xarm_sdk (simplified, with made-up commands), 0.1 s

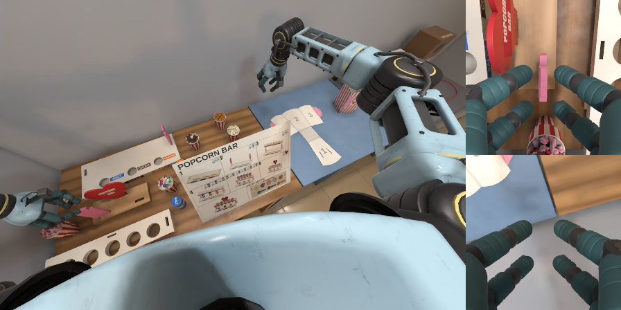R 648 -289 240, 26 -1 -97, 11 99 2, 17, tips 19 -17 131, 19 17 131, -19 17 131, -19 -17 131. L 314 479 160, 5 -26 -96, -98 -20 0, 17, tips 19 17 131, 19 -17 131, -19 -17 131, -19 17 131. Base. Head -13 62. Camera 116 -14 686, 46 -11 -88, -22 -97 0
right.set_servo_cartesian([647.8, -289.3, 239.6, 178.8, 15.0, 173.4])
right.set_gripper_position(133)
right.move_thumb(18.5, -16.9, 131.3)
right.move_index(18.6, 16.8, 131.5)
right.move_middle(-18.6, 16.7, 131.5)
right.move_ring(-18.6, -17.2, 131.3)
left.set_servo_cartesian([314.0, 478.5, 160.3, -179.8, -15.2, -78.8])
left.set_gripper_position(133)
left.move_thumb(18.6, 16.7, 131.0)
left.move_index(18.6, -17.0, 130.9)
left.move_middle(-18.6, -17.0, 130.9)
left.move_ring(-18.6, 16.8, 130.8)
base.move(0.0, 0.0, 0.0)
head.move(-12.8, 61.6)

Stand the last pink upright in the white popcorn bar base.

right.set_servo_cartesian([647.8, -289.1, 239.6, 178.8, 15.0, 173.4])
right.set_gripper_position(136)
right.move_thumb(18.5, -17.2, 131.5)
right.move_index(18.6, 16.9, 131.4)
right.move_middle(-18.6, 16.8, 131.4)
right.move_ring(-18.6, -17.3, 131.2)
left.set_servo_cartesian([313.8, 478.3, 125.0, -180.2, -15.0, -78.7])
left.set_gripper_position(136)
left.move_thumb(18.6, 16.9, 131.5)
left.move_index(18.6, -17.3, 131.0)
left.move_middle(-18.6, -17.3, 131.0)
left.move_ring(-18.6, 17.3, 130.9)
